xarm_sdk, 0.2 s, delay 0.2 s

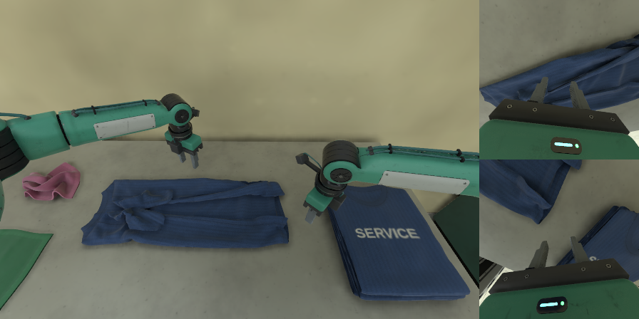R 446 -213 939, 0 0 -100, 71 -70 0, 46. L 645 174 938, 0 -1 -100, -50 -86 1, 46. Base. Head 0 46. Camera 136 0 1475, 69 0 -72, 0 -100 0
right.set_servo_cartesian([445.7, -213.1, 938.8, -179.8, 0.0, 45.2])
right.set_gripper_position(355)
left.set_servo_cartesian([645.0, 174.3, 938.5, 179.6, -0.1, -30.3])
left.set_gripper_position(354)
base.move(0.0, 0.0, 0.0)
head.move(-0.1, 45.8)

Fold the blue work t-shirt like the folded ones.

right.set_servo_cartesian([440.9, -199.4, 936.8, -179.7, 0.1, 52.5])
left.set_servo_cartesian([644.6, 109.3, 936.0, 179.5, -0.1, -39.9])
